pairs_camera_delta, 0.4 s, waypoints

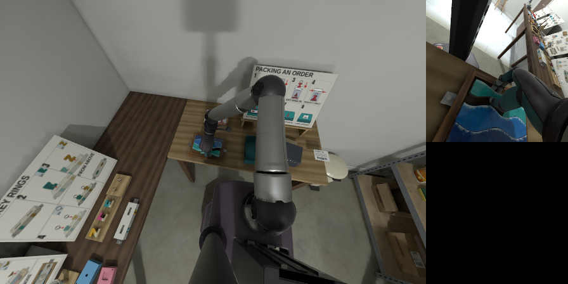R -19 63 878, 3 46 88, -31 85 -43, 15, tips 15 30 125, 24 60 126, 6 60 125, -10 43 56, -22 42 51. Base. Camera 1632, 0 -47 -88

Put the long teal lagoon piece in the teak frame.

position x=+0 y=-2 z=-5 rotation rx=+9.6 ry=+1.8 rz=-0.9 grip=+10 thumb thumb_x=+0 thumb_y=-5 thumb_z=+0 index index_x=+0 index_y=+5 index_z=+0 middle middle_x=+0 middle_y=+5 middle_z=+0 ring ring_x=+0 ring_y=-1 ring_z=+0 little little_x=+1 little_y=+0 little_z=+0
